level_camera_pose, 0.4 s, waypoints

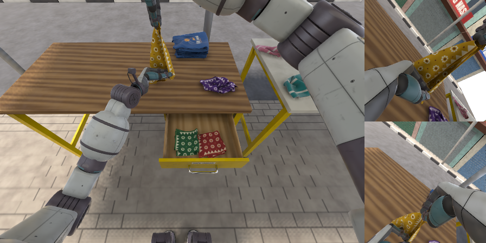R -105 242 631, 0 100 -2, -15 2 99, 0, tips 22 54 151, 31 65 153, 6 66 153. L -71 453 593, 90 18 39, 43 -20 -88, 0, tips 20 -50 154, 29 -64 155, 6 -61 154. Base. Head 0 56. Camera 1407, 0 83 56, 100 0 0
R474561408500600498485502599000t500500500i500500500m500500500 L482613398590518539543480412000t500500500i500500500m500500500 B500500500 E500500

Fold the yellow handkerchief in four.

R476562411499600499493501600000t503519492i498487494m500495497 L474613399588534534541485410000t505469487i500522490m501508495
